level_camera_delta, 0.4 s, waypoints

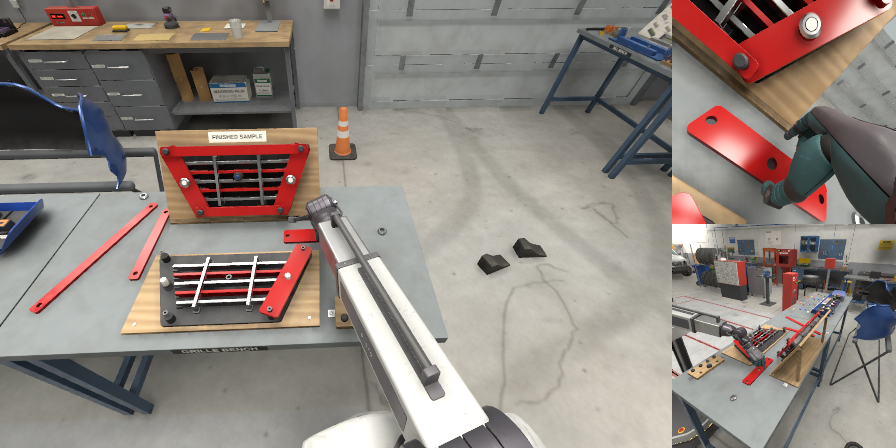R -63 774 705, 0 100 0, -6 0 100, 42, tips 15 6 122, 15 89 122, 7 36 86, -8 32 78, -18 32 70. Base. Head -3 47. Camera 803, 0 73 68, 100 0 0

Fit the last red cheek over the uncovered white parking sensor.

R503512498500500500500t500500501i500499500m500500500r500500500l500500500 B500500500
